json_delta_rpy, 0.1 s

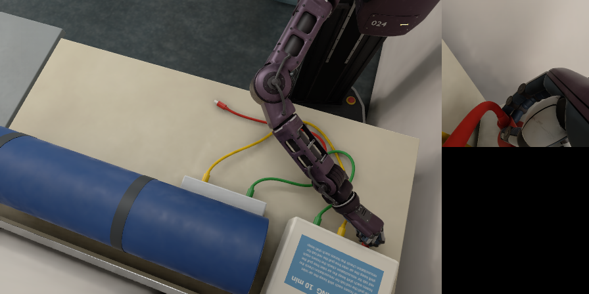R 655 -27 63, 60 19 -78, 32 83 45, 9, tips 11 28 104, 22 49 105, 8 50 106, -9 36 47, -18 35 42. Base. Camera 699 -355 898, -30 -7 -95, -9 99 -5

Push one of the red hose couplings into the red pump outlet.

{"arm": {"position": {"x": -0.9, "y": 0.2, "z": -0.2}, "grip": 0.00, "thumb": {"thumb_x": -1.6, "thumb_y": -12.7, "thumb_z": 5.4}, "index": {"index_x": 2.1, "index_y": 7.0, "index_z": 2.7}, "middle": {"middle_x": 0.6, "middle_y": 6.8, "middle_z": 3.6}}}
